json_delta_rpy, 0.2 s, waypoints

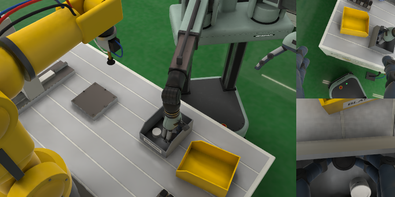R 632 -370 26, 14 5 -99, 68 -73 6, 35, tips 0 -31 146, 12 20 147, -12 22 147. L 626 -15 366, 36 -39 -85, -49 -85 18, 126, tips 0 75 145, 12 -74 147, -12 -74 147. Camera 1273 -483 1087, -63 2 -77, 7 100 -4

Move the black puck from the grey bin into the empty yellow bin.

{"right": {"position": {"x": -0.1, "y": -0.1, "z": 0.0}, "grip": 0.13, "thumb": {"thumb_x": 0.0, "thumb_y": 14.0, "thumb_z": -4.1}, "index": {"index_x": 0.0, "index_y": -13.1, "index_z": -4.2}, "middle": {"middle_x": 0.0, "middle_y": -14.1, "middle_z": -5.1}}, "left": {"position": {"x": -0.6, "y": -0.4, "z": 0.3}}}
